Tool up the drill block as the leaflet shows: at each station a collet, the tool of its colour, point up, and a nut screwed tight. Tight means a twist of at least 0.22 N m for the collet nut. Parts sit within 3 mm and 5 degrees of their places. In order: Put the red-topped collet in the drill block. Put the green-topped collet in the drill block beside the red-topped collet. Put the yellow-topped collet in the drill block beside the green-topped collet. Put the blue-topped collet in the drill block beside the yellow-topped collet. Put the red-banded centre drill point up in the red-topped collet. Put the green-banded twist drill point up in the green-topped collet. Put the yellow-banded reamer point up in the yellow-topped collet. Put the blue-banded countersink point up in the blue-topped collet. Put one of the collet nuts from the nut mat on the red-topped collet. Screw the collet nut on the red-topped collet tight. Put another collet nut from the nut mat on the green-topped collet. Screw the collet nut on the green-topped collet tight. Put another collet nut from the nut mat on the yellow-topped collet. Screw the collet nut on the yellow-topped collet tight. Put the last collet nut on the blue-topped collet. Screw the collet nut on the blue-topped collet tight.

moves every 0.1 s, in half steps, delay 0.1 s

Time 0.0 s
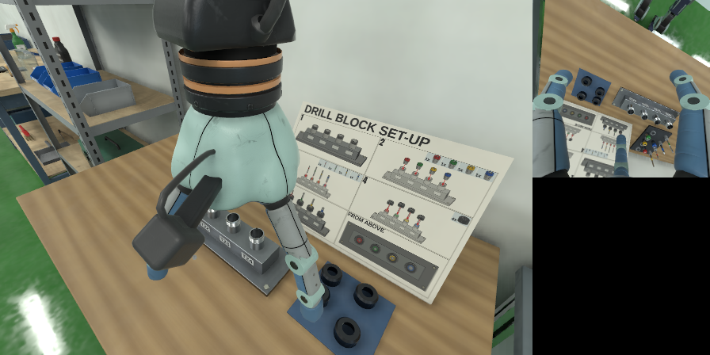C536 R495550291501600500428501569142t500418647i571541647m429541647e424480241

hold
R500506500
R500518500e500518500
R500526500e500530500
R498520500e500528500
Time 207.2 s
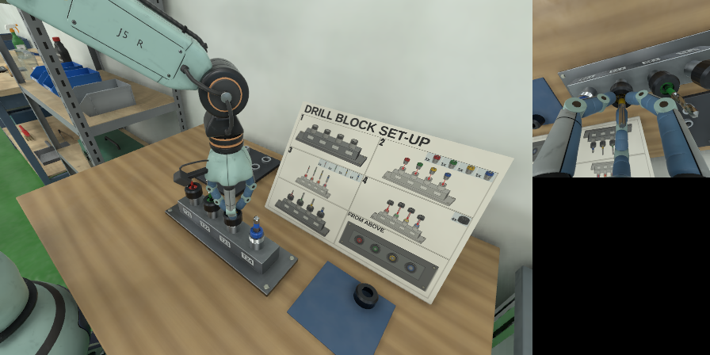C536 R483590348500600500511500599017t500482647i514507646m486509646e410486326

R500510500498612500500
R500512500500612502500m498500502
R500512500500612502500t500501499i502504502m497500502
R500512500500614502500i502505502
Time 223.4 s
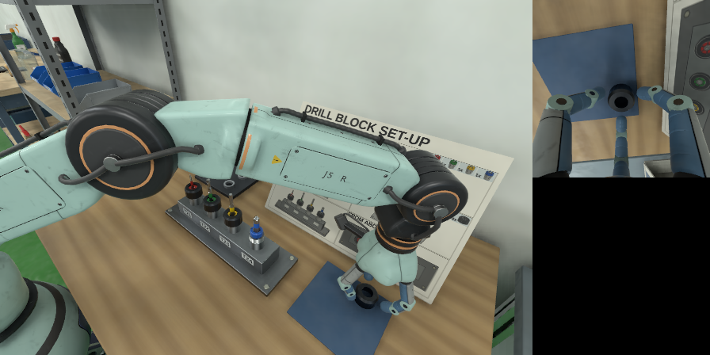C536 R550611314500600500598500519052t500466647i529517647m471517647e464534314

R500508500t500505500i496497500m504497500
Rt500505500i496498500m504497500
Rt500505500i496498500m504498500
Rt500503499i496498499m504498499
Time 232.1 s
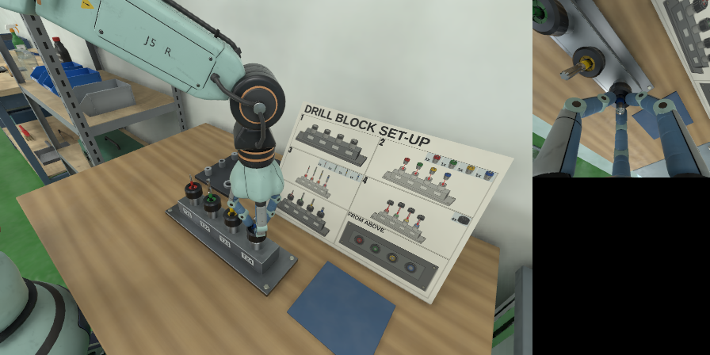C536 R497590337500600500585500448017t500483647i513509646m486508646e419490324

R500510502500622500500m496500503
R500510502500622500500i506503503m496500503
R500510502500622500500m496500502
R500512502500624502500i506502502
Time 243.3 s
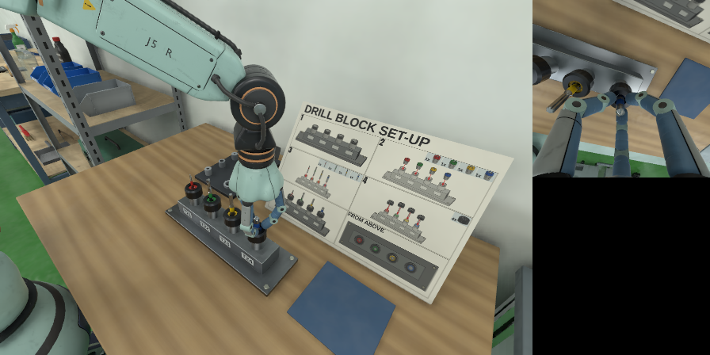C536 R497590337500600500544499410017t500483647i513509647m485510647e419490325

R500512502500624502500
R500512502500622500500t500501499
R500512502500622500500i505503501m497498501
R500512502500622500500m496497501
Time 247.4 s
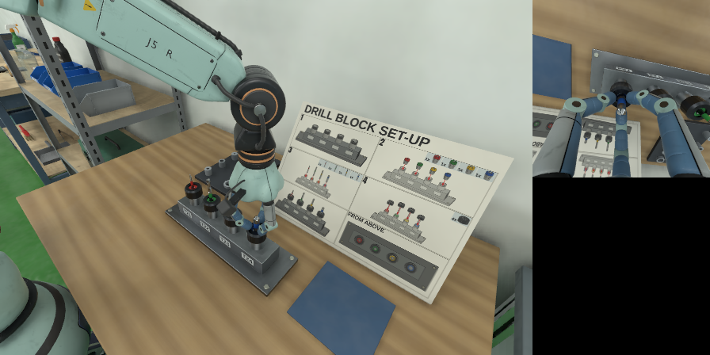C536 R496590337500600500457500590018t500482647i515507646m486509646e420490324

R500510498498606502500t500501500
R500510500500610502500
R500510500498612500500i500502501m498499501
R500510500498612500500i500503501
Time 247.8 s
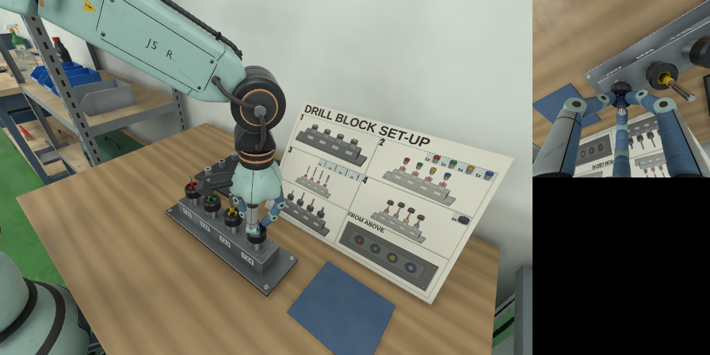C536 R497591337501600500534500594018t500482647i515507646m486509646e419490324

R500510500500612502500m497498501
R500510500500612502500t500501499
R500510500498614502500i501503501
R500510500498612500500t500502499i502503502m497499502
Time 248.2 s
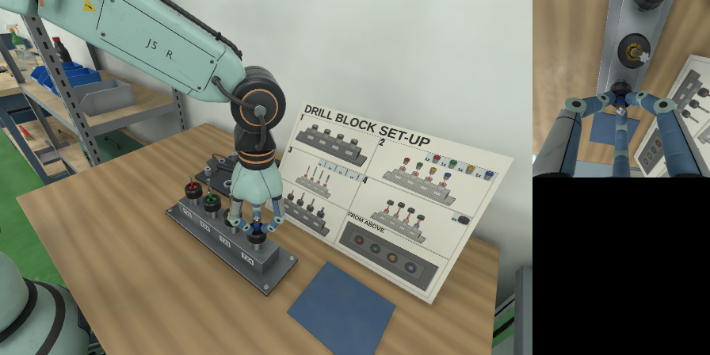C536 R497591337500600500592500539018t500482647i514508646m486509646e420490325

R500510500500614500500
R500510502500612502500
R500510502500612502500t500503499i503504502
R500510502500612500500
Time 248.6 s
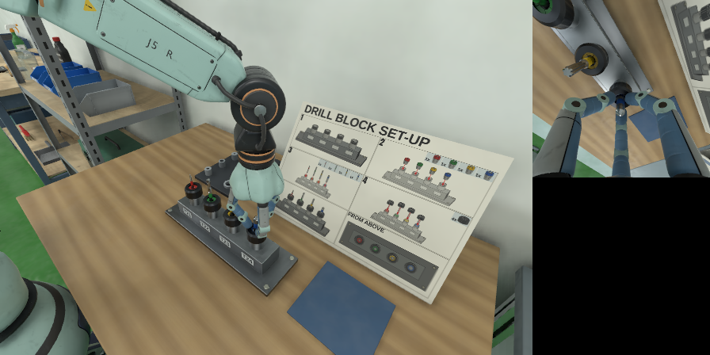C536 R497591337500600500591500458017t500482647i513508646m485509646e420490325

R500510502500610500500i504504502
R500510502500612502500
R500510500500612502500i504503502
R500510500500612500500
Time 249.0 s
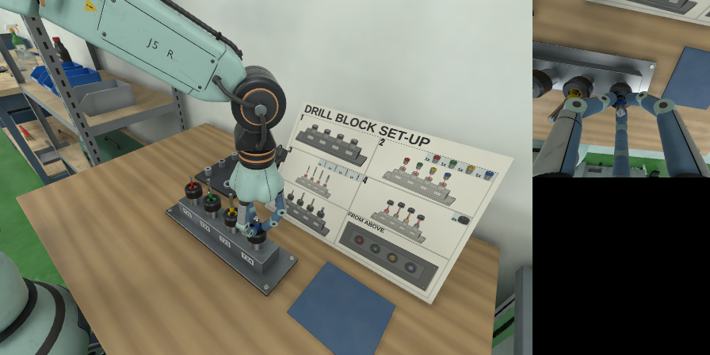C536 R497591337500600500531500405016t500484646i514508646m485509646e420490325

R500510502500612500500t500499501i505503502m497499502
R500510502500612500500
R500510502500612500500
R500510502500612500500t500498500i505503502m496498502
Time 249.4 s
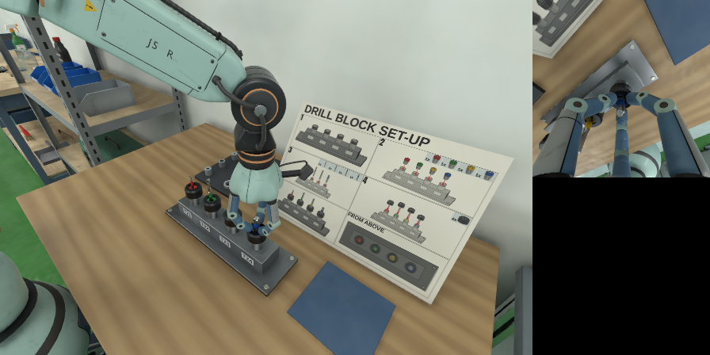C536 R496591337500600500451500413017t500484646i515509646m486509647e420490325

R500510500500612500500
R500510500500604500500t500499500
R500510500500568500500m495498501
Ri502504502
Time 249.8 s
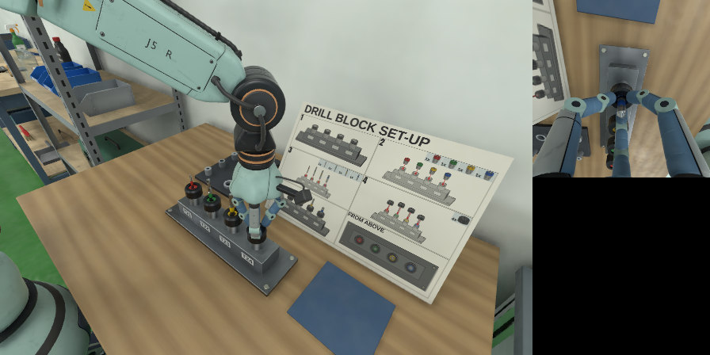C536 R497591337501600500407501464018t500482647i517508647m487508647e420490324

Ri502505502m494499501
hold
Ri501505502
R498504502m496501502
R498498502500494502500i501505502
R498498502500456502500i501505502m497502502
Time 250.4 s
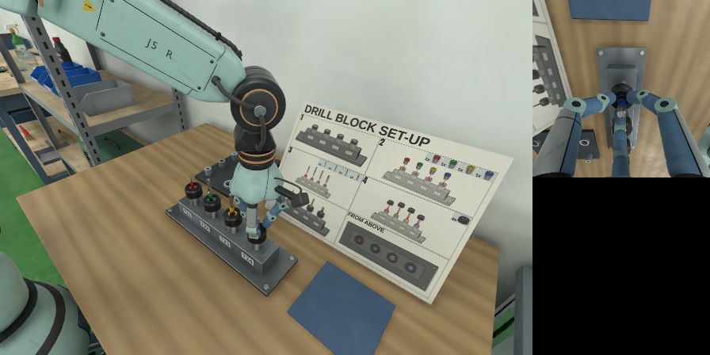C536 R497590337500600500406500465020t500482647i516509647m483507647e419490324

R500500500500414500500t500494500i505505500m493505500
R500500500502394500500t500486500i511505499m490508499
R500500500502398500500i510503498
R500502500502436500500m495505499
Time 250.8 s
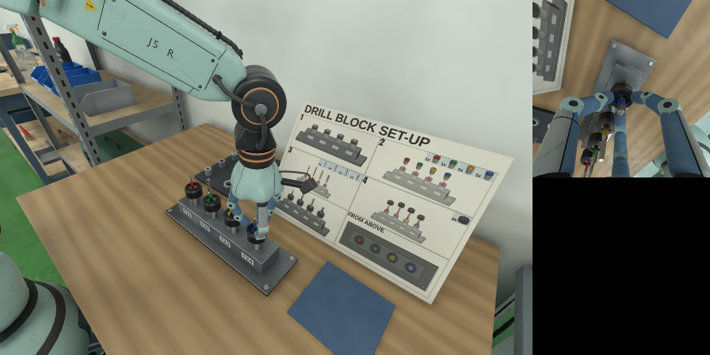C536 R496590337500600500445500417038t500473647i523515647m475513647e420490324

R500506500500478500500
R500512500
R500516500
R500518500
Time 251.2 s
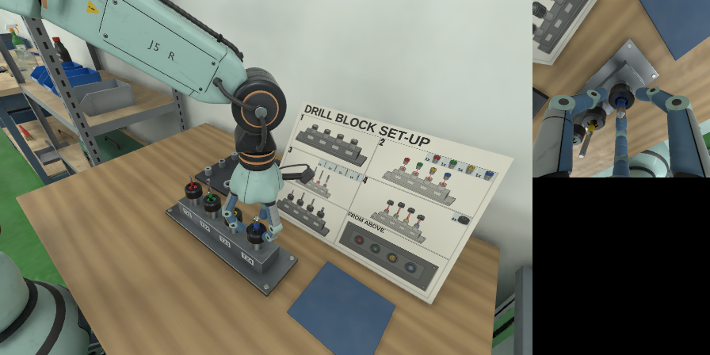C536 R496592337500600500461500408047t500468647i527516646m472516647e420490325

R500514500t500505500i496497500m505497500
R500510500
R500506500t500505500
R500504500t500504500i496498500m501500500
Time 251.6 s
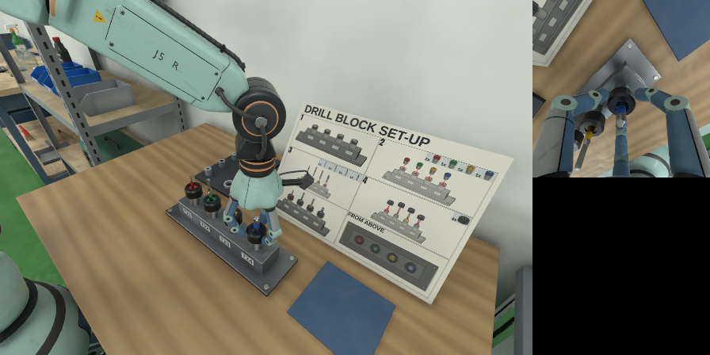C536 R496595337500600500461500408040t500472647i524514646m475514647e421491325

Rt500504498i495497498m506496497
Rt500511495i487492494m515491493
Rt500512495i485491493m517490492
R500500500500502500500t500512495m517490492
R500500500500514500500t500512495i485491493m517490492
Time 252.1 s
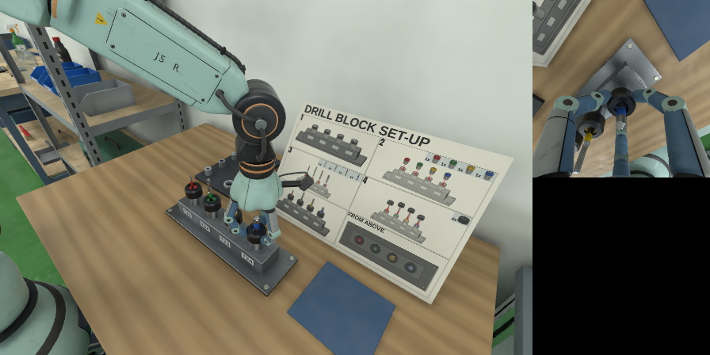C536 R496595337500600500460500408036t500474646i522513646m477514646e421491325

R500500500500526500500
R500500500500532500500i484492493m517489492
R500500500500532500500t500513495i482492492m517488492
R500500500500532500500t500515494i480491491m519486490
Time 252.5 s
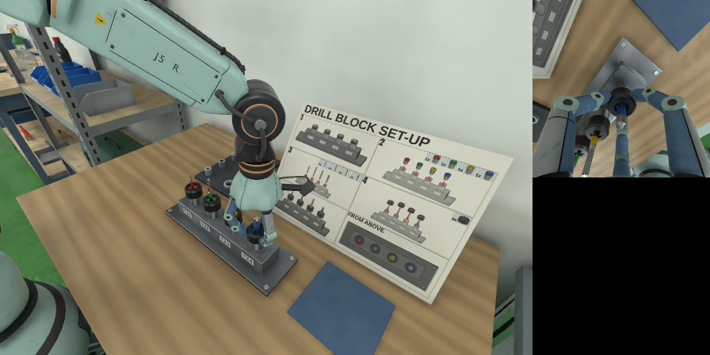C536 R496595337500600500442500419036t500475646i523512646m478515646e421491325

R502500500500532500500t500517493i477490489m521484489
R502500500500534500500t500518492i476490488m522483488
R500498500500534500500
R500498500498532500500
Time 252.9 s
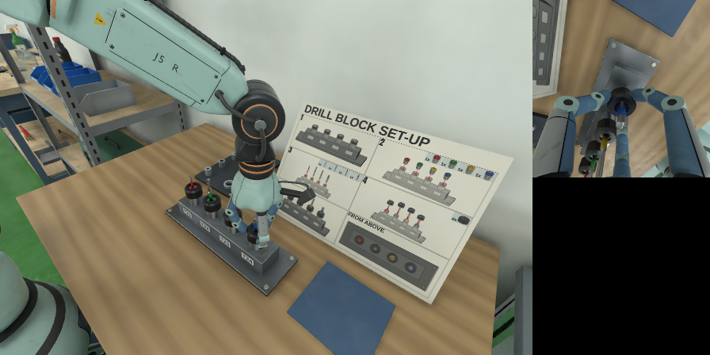C536 R496595337500600500424500435035t500475646i523511646m479515646e421491325

R502500500498530500500
R502500500500520500500i475493488m519481488
hold
hold
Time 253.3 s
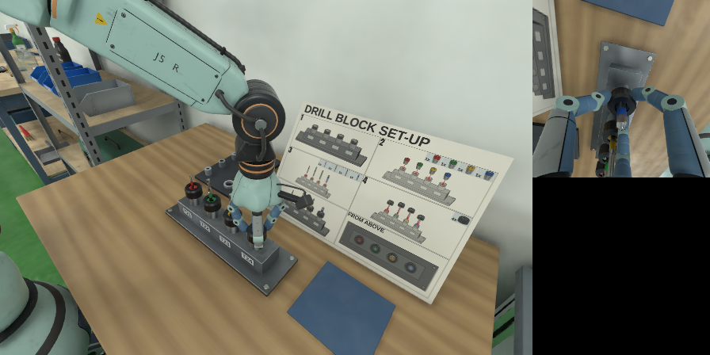C536 R496595337500600500416500446035t500475646i524510646m479516646e422491325

R500498500500492500500t500513495i480495492m516487492
R500496500500484500500t500504499i493498498m505494498
R500496500500488500500t500499500i501500500m499501500
Rt500497500i503501500m498502500
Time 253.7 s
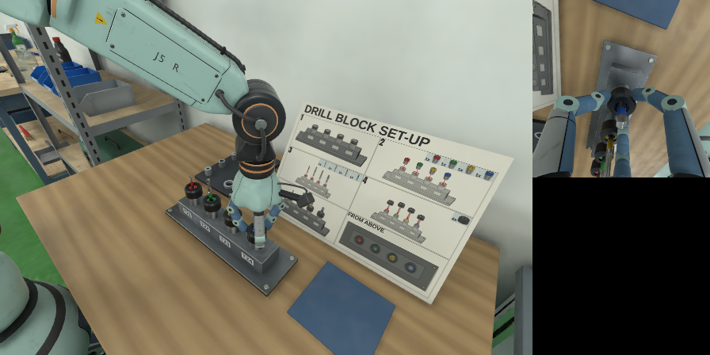C536 R496595337500600500420500440037t500474646i524511646m478516647e421491325

Rt500497500i503501500m498502500
hold
R500498500
R500486500t500498500i501502500m498499500
R500472500t500497500i501503500m497498500
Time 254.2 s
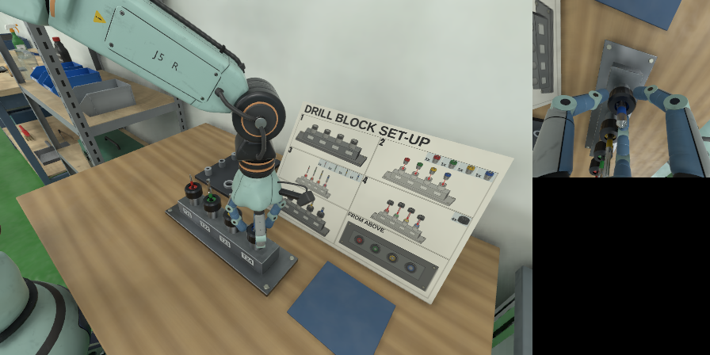C536 R496594337500600500420500440043t500471646i527512646m476518647e421491325

R500452500
R498438500t500497500i502503500m497500500
R494436498
R482438495t500494501i505504501m494503500
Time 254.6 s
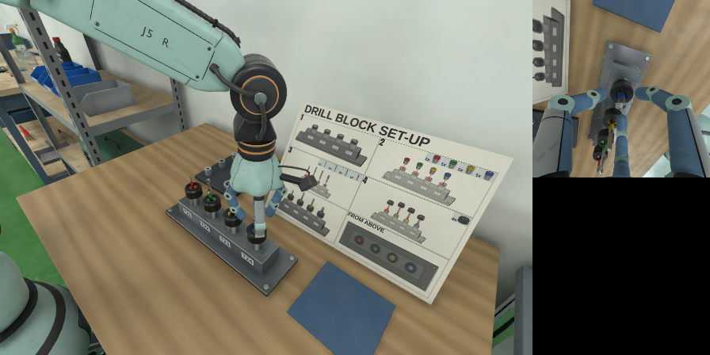C536 R496583337500600500420500440048t500468646i528516646m473517647e416488324

R459444490
R437450487t500494500i505503500m494502500
R423452484t500493500i506504500m493503500
R417452482t500495500i504502500m496502500
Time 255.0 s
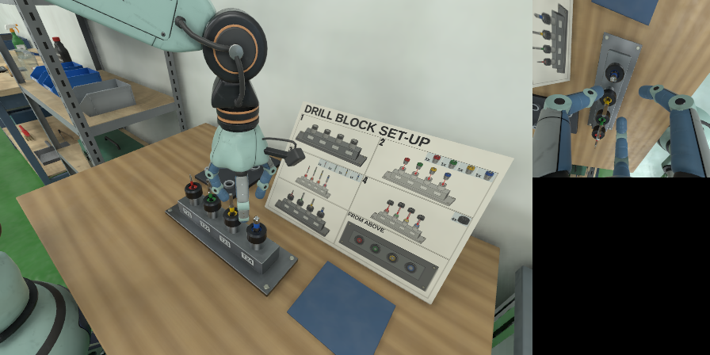C536 R486571335500600500420500440061t500461647i533519647m467519647e401483321

R415452480t500494500i505503500m495503500
R417454482
R425462484
R439474487
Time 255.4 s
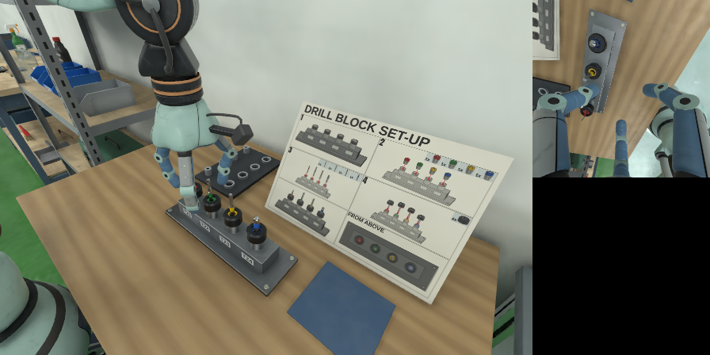C536 R468561331501600500420501440073t500455647i538522647m461522647e382479318

R460490492
R476502495
hold
R498498498
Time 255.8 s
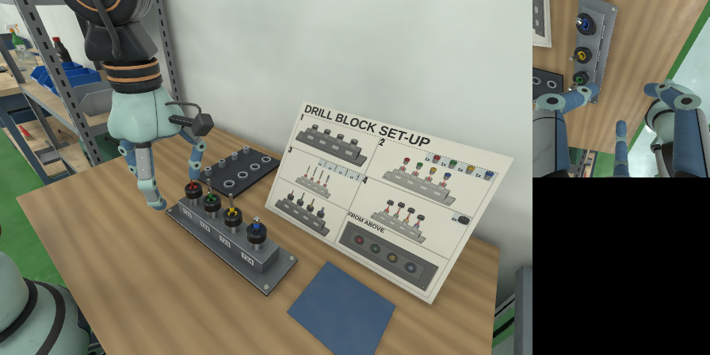C536 R460559329500600500420500440074t500454647i539522647m461522647e376479317

hold
hold
hold
hold
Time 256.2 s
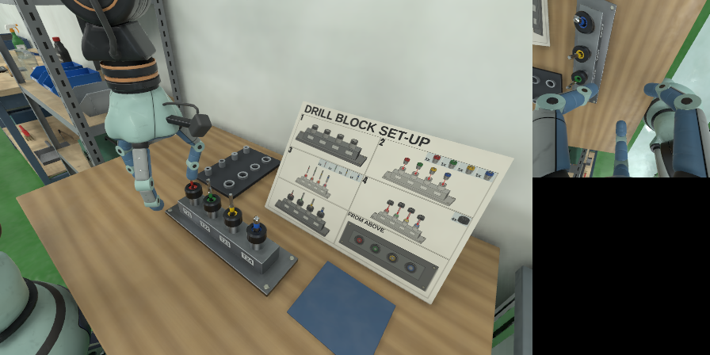C536 R460559329500600500420500440074t500454647i539522647m461522647e376479317

hold
hold
hold
hold
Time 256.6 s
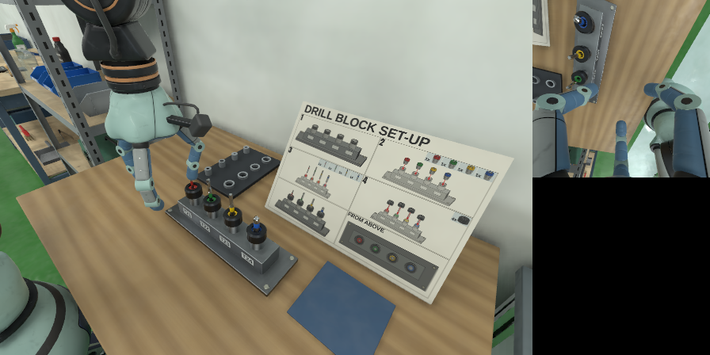C536 R460559329500600500420500440074t500454647i539522647m461522647e376479317

hold
hold
hold
hold
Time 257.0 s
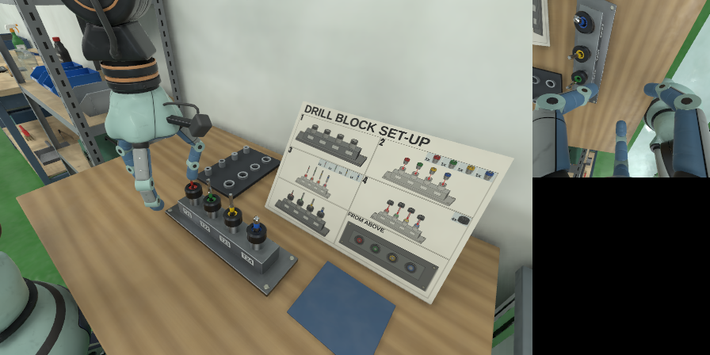C536 R460559329500600500420500440074t500454647i539522647m461522647e376479317

done
